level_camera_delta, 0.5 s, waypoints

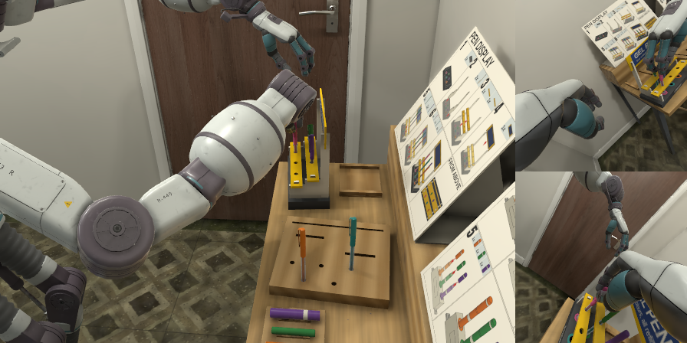R 49 620 1117, 11 94 31, 7 -32 94, 0, tips 23 58 149, 30 76 155, 5 76 155. L 46 574 1377, 12 99 -5, -92 13 38, 32, tips 23 -65 146, 30 -117 155, 6 -118 155. Base. Camera 769, -3 56 83, 100 6 0

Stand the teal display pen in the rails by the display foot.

R500500500500500500516t497485503i500505500m500505500 L500500500500500500501t500501501i500500500m500500500 B500500500
